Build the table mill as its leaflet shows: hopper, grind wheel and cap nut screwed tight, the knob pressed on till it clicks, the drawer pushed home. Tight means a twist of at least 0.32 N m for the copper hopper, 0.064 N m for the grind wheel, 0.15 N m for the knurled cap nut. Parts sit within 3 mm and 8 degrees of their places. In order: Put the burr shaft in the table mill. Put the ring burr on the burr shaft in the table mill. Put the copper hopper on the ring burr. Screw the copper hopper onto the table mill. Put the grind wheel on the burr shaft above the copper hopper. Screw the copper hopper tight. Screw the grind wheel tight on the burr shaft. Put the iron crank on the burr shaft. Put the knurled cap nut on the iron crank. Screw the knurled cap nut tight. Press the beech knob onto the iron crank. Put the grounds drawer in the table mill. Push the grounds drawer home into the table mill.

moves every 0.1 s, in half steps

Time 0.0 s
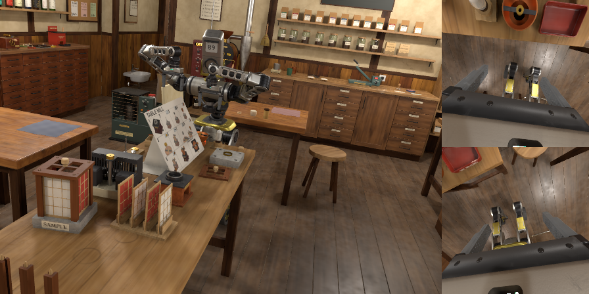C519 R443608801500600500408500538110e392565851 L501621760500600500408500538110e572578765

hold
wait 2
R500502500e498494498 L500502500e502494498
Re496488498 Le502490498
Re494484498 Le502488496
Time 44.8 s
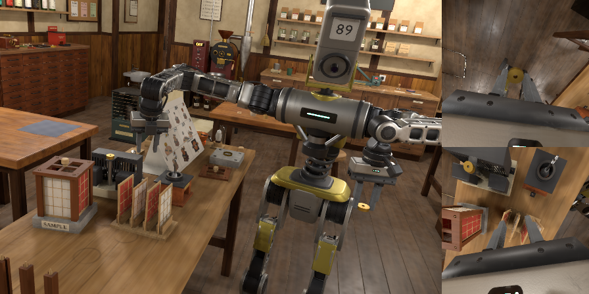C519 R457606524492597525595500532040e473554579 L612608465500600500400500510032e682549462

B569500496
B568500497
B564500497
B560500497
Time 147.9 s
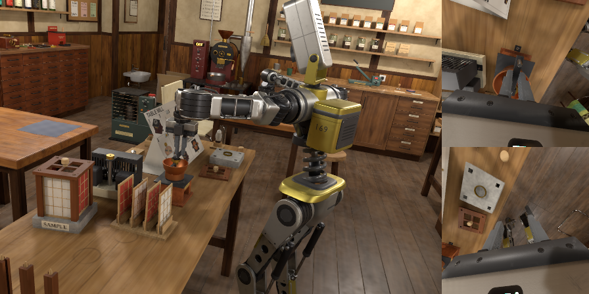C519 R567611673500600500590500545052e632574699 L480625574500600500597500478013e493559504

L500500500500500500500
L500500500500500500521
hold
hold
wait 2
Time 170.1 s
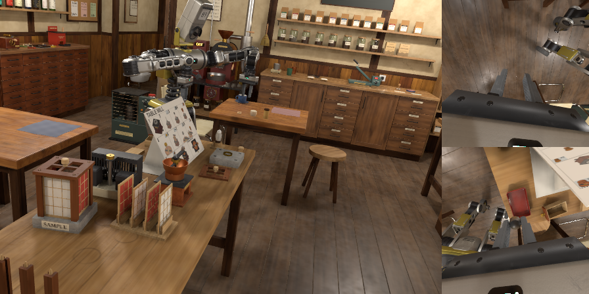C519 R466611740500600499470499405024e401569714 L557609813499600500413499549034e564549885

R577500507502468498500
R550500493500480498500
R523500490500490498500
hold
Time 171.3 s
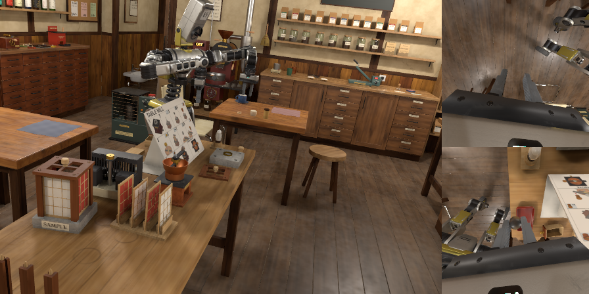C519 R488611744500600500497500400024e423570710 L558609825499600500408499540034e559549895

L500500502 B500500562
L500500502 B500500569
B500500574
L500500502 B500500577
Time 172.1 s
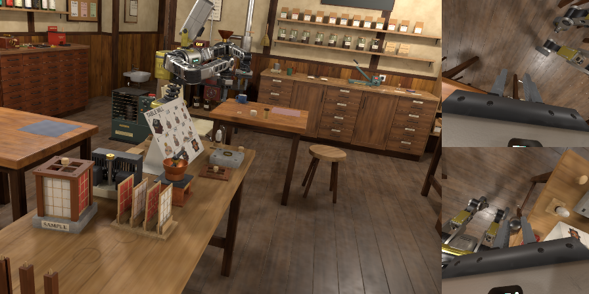C519 R521611770500600500539500408024e477570712 L552609873499600499400499498034e524550937

R500500498 B500500557
L500500498 B500500548
B500500536
B500500524
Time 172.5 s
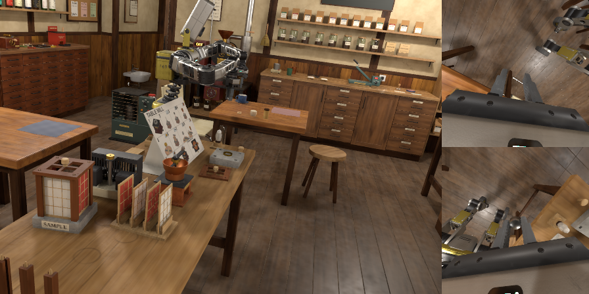C519 R529611781500600500551500414024e494570718 L546609887500600499401499485034e508549947

L502500498 B500500511
R498500498 B503500502
B511500498
B521500497
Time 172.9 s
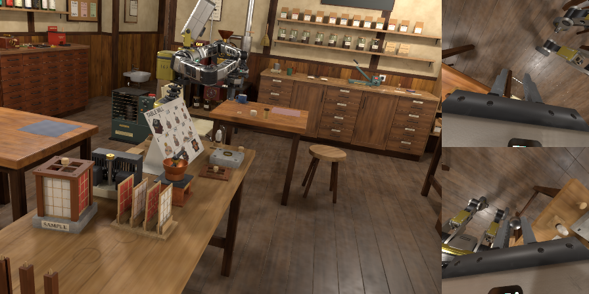C519 R532611781501600500552500414024e498570718 L548609887500600499401500484034e508549948

B530500497
B538500496
B546500495
B552500494
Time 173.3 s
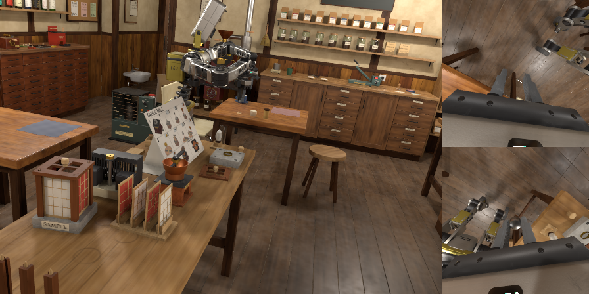C519 R548611777500600500550500414024e512570716 L566609884500600499401500485034e525549945

B558499494
B563499493
B567500492
B569500492
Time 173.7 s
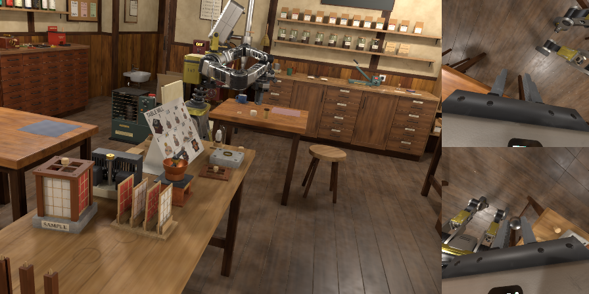C519 R575611771500600500549500413024e536570711 L594609877500600499401499487034e553549940

B570499492
B570499492
B569500492
L500500500 B567500492
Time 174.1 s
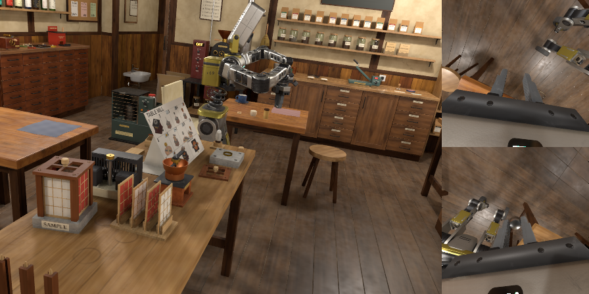C519 R603611764500600500547500411024e563570705 L625609870499600499401499490034e586549933

B563499493
B557499493
B551500494
B545500495
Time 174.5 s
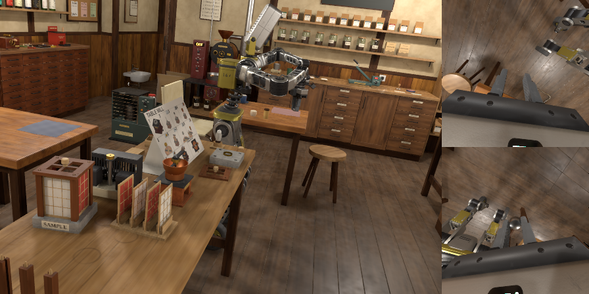C519 R625611758500600500545500411024e585570699 L650609863499600500400499492034e613549927

B537500496
B529500497
B520500497
B510500498
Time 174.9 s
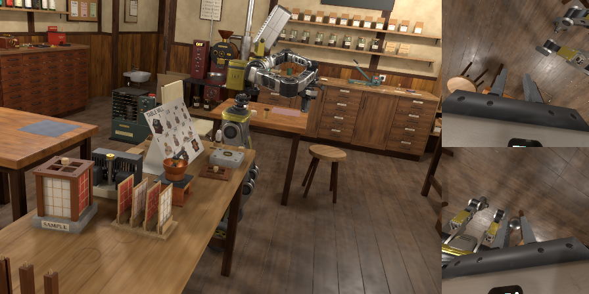C519 R635611755500600500544500410024e597570696 L661609860499600500400499492034e627549924

B504500499
B503500497
B507500492
B512500487
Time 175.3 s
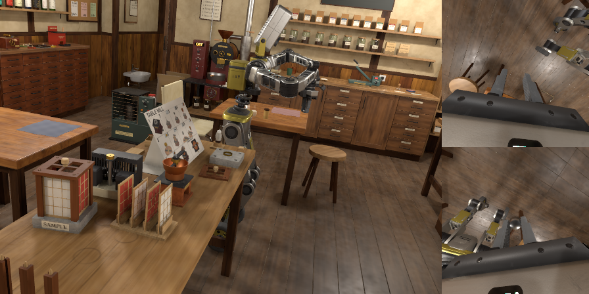C519 R637611754500600500543500409024e597570695 L664609858500600499400500494034e630549922

B517500483
B522499479
B526499474
L502500498 B529499470
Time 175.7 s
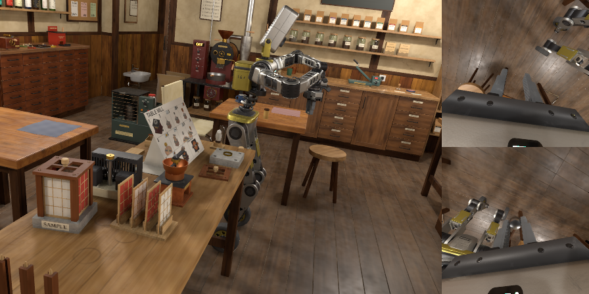C519 R642611746500600500536500407024e598570691 L676609848499600500400499501034e645549915

B532499466
R500500498 B536499463
B540499459
B544498455
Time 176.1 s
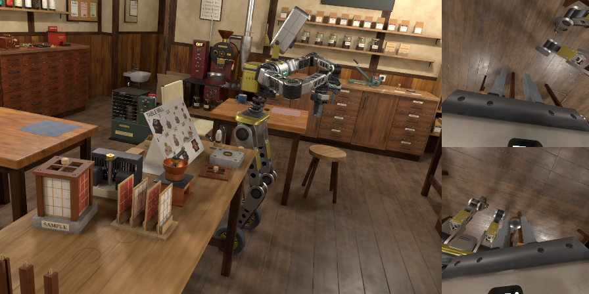C519 R648611732500600500525500403024e598570683 L694609830499600500401499512034e670549901

B547498451
L500500498 B550498447
B553497444
R500500500 B556497442
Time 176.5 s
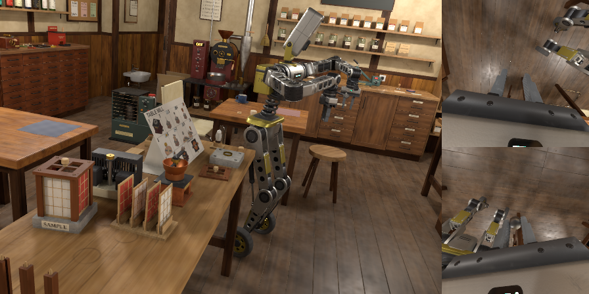C519 R655611712500600500509500400024e598570672 L716609801499600500404499528034e703549876

B559497439
B562496436
B564496433
B566496431
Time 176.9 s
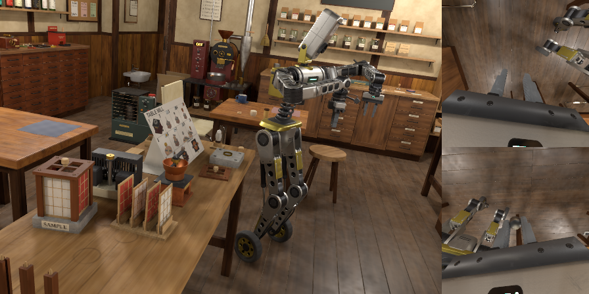C519 R659611687500600500490500400024e595570659 L735609763499600500411499546034e736549840

L500500498 B568496429
B571495427
B572495425
B573495423
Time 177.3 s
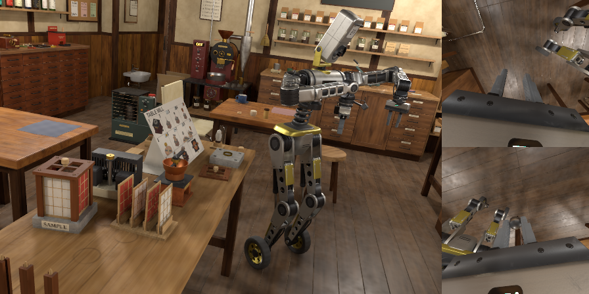C519 R658611662500600500471500404024e589570645 L747609721499600500422499562034e766549791

R498500500 B574495422
B575494422
B576494421
B577494420
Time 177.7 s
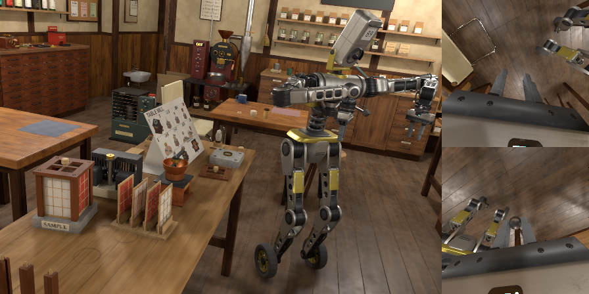C519 R648611629500600500447500415024e578570632 L750609662499600500441499581034e785549732

B577495420
B577495420
B576494420
B576494420
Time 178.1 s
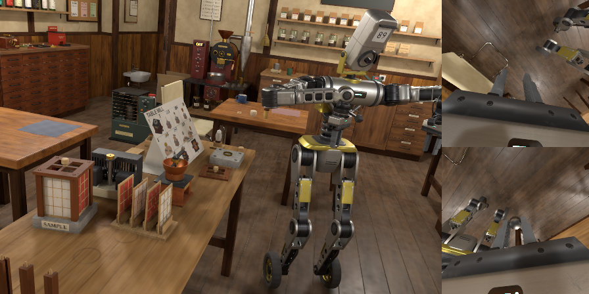C519 R632611602500600500428500430024e565570621 L739609610499600501462499592034e790549670

B576495421
B575495423
B573495424
B572495425
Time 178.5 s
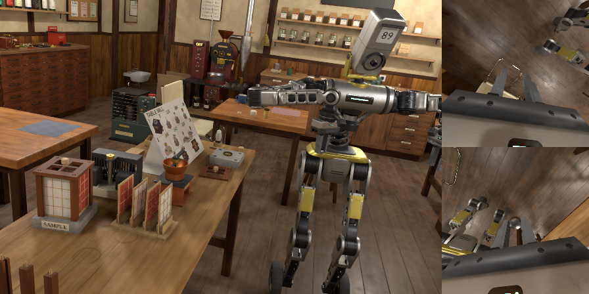C519 R614611582500600500416500446024e550570614 L721609569499600501481499598034e780549609

B571495426
B569495428
B566496430
B564496433
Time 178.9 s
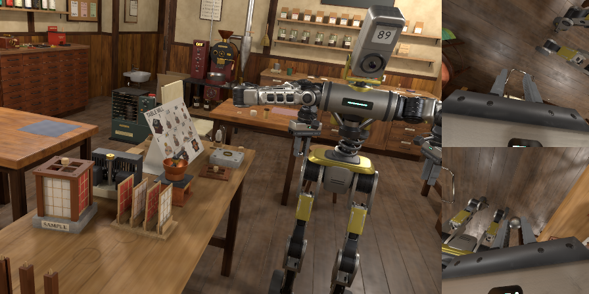C519 R591611566500600500406500465024e536570611 L692609530500600501503499600034e759549557

B562496435
B560497438
B557497441
B554497444
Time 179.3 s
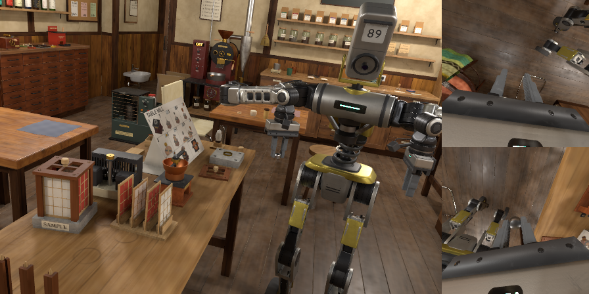C519 R568611556500600500401500484024e522570611 L661609502500600501521499598034e732549516

B551498447
L500500502 B548498450
B544498454
B541498458
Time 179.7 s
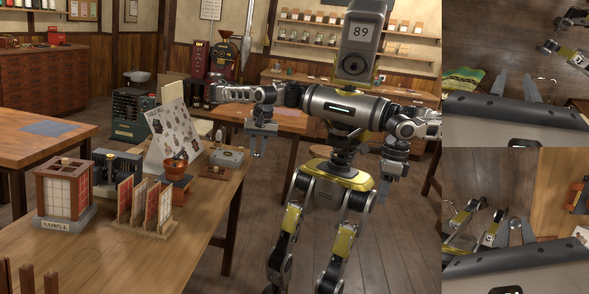C519 R547611551500600500400500500024e512570612 L629609482500600501537499593034e704549487

B537499461
B533499465
B529499469
B526500474
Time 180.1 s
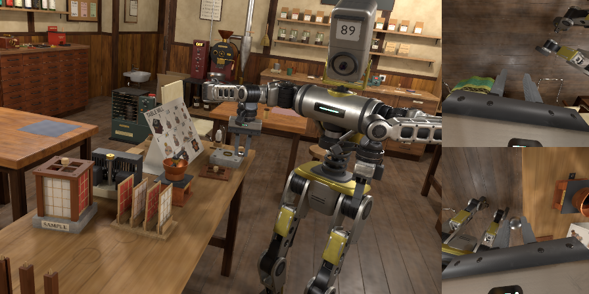C519 R535611550500600500400500509024e505570615 L611609474500600501546499589034e683549470

B522500478
R502500498 L502500500 B517500482
L504498500 B513500486
B509500490
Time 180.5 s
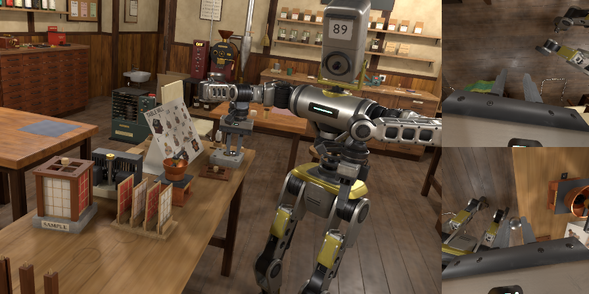C519 R527611550500600500401500515024e501570616 L599609469500600501551499586034e671549461

hold
B502500496
B502500490
B503500480
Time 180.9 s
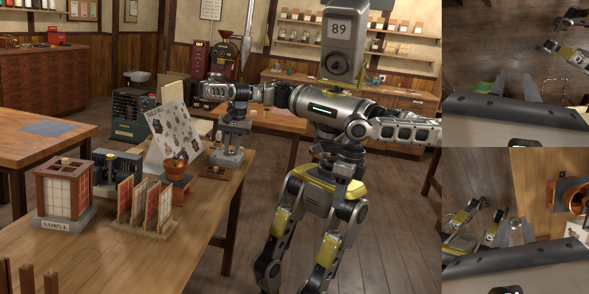C519 R526611551500600500401500517024e501570617 L597609469500600501552499585034e668549459

L496502500 B505500469
B507500458
B509499449
R498500500 B510499441
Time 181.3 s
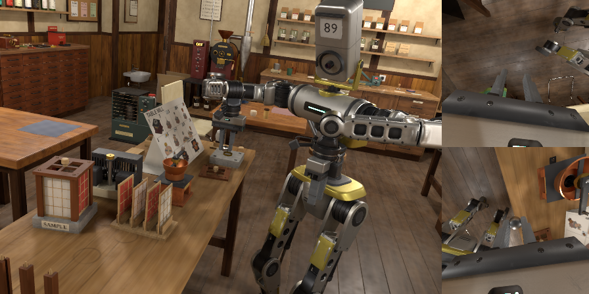C519 R521611560500600500404500528024e504570629 L581609471500600501562499579034e651549453

R498500502 B511499434
B512500428
L498500500 B513499423
B513499421
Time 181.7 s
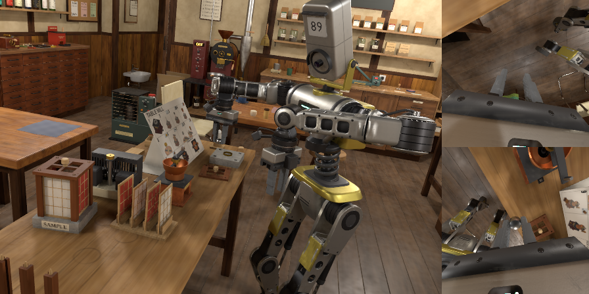C519 R515611582500600500414500550024e513570650 L552609481500600501579499562034e619549446

B513499420
B513499420
B513499422
B513499425
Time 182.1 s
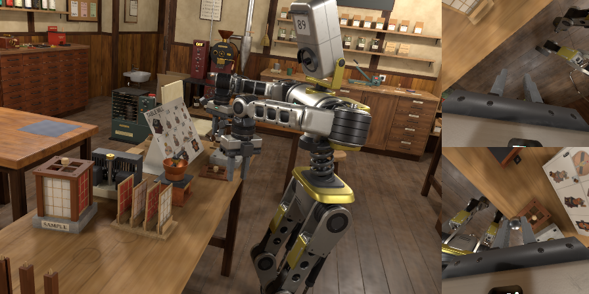C519 R514611601500600500426500567024e528570671 L529609494500600501590499544034e583549448

B512499430
B511500436
L502500500 B509500444
B508500452
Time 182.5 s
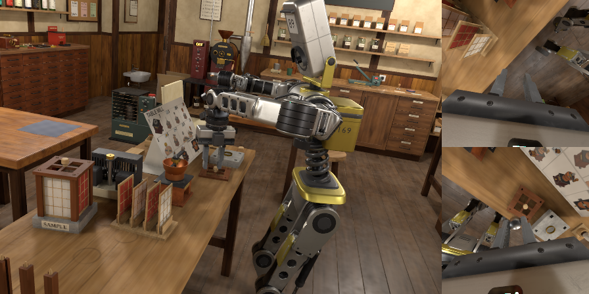C519 R516611620500600500442500581024e544570684 L509610513501600501597499524034e555549455

B506499462
B504500472
R500498498 L502498498 B503500483
R500498496
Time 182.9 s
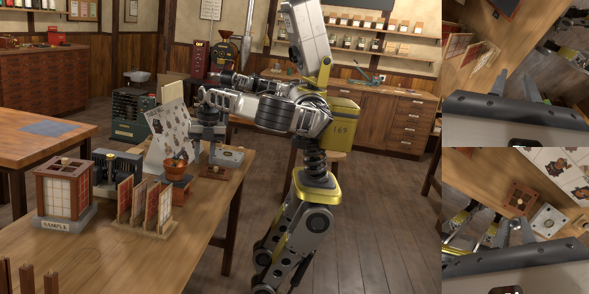C519 R518611626500600500448500585024e552570689 L503609520501600500599499517034e542549460

hold
hold
hold
hold
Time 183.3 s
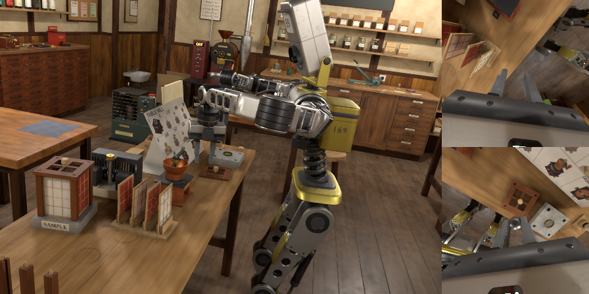C519 R518611626500600500448500585024e551570689 L503609520500600501599499517034e543549459

R498500498 L498500504500502502466
R483498485 L496496524499516512500
R464496468500498500500 L493494549496532524500
R440492448500496500500 L489492567490544535500
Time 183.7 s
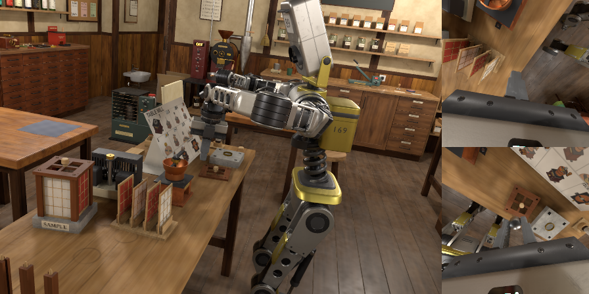C519 R513610622500600500447500585024e547570686 L502608527488599499599512501000e540548461

R425490435500494500500 L487490577487550539500
R415490426500494500500e432472420 L485488581485552541500
R410488422500494502500e438464414 L487486581481552541500e451462570
R408486420500494502500e443472406 L487484581477550542500e450454586
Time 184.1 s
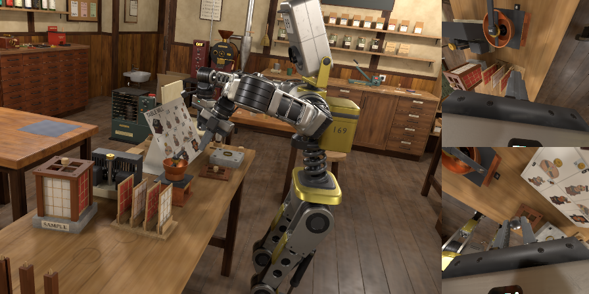C519 R495608606501600500443500582024e533566669 L499606544458591497584538461000e530541473

R410488418498494502500 L487484581473548540500e451456598
R410490418498494502500 L487486581467544538500e449468612
R418494413500494502500 L489488581465542539500e458472623
R445510405500494502500 L489504575463540539500e465482631
